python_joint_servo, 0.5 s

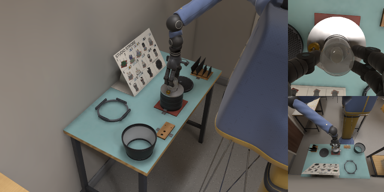R joints 85 57 -113 119 -67 -15 60, 573 -340 954, -1 1 -100, 0 100 1, 48, tips 0 -35 176, 15 35 178, -15 35 178. Torso joints 920. Base. Camera -36 996 2070, 40 -65 -65, -85 -52 0
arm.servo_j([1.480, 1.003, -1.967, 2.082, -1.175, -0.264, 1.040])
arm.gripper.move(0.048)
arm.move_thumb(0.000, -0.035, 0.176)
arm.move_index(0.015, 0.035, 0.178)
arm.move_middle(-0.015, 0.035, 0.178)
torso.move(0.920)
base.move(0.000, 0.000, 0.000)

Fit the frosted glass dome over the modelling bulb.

arm.servo_j([1.472, 0.999, -1.967, 2.075, -1.169, -0.268, 1.036])
arm.gripper.move(0.033)
arm.move_thumb(0.000, -0.011, 0.169)
arm.move_index(0.015, 0.015, 0.173)
arm.move_middle(-0.015, 0.015, 0.173)
